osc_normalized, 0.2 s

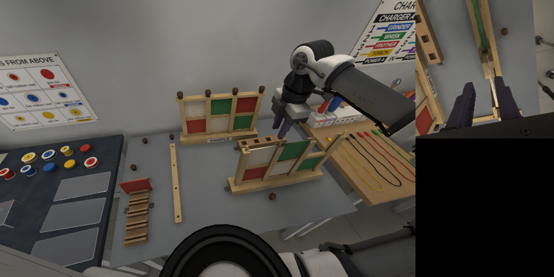R 672 -111 1072, 0 0 -100, -90 -43 0, 28. Base. Head 14 48. Camera 247 19 1453, 65 16 -74, 24 -97 0

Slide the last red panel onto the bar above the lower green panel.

[-0.103, 0.287, 0.005, 0.000, 0.000, 0.000, 0.49, 0.000, 0.000, 0.000, 0.000, 0.000]
